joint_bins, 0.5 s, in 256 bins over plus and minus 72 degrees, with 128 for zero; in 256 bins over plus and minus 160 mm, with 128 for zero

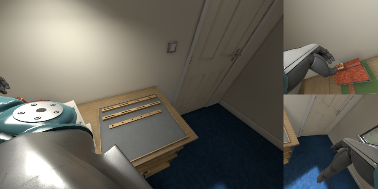R joints 76 52 -58 134 -123 100 -111, 428 -200 309, 0 0 -100, 100 0 0, 96, tips 15 -12 123, 21 106 124, 4 106 125. L joints 67 144 -97 74 110 -34 14, -86 827 314, 1 8 -100, -11 -99 -8, 24, tips 15 -27 124, 24 -67 126, 7 -67 125. Torso joints 374. Base. Head 43 41. Camera 108 57 618, 55 51 -66, 68 -73 0

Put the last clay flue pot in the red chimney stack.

128 128 128 128 128 128 128 255 128 128 128 128 128 128 128 128 128 88 130 113 141 202 153 89 65 128 128 128 128 128 128 128 128 128 128 128 128 128 128 128
